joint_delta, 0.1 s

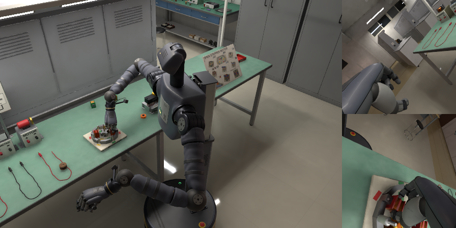R joints -3 82 -23 120 91 -49 -65, 360 -330 837, 15 -17 -97, 8 98 -16, 14, tips 14 27 124, 15 66 125, 7 45 63, -10 43 55, -22 42 51. L joints 20 52 -19 115 20 -55 33, 599 328 973, 46 9 -88, -89 9 -45, 23, tips 15 -20 124, 15 -73 125, 6 -43 74, -10 -40 66, -22 -39 59. Torso joints 702. Base. Camera 533 1122 1997, -30 -75 -59, -93 37 1

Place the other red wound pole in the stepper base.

R501501500501500499502486t501505499i501495499m500500500r500500500l501500500 L500500500500500500500501t499501500m500500500r500500500l501500499
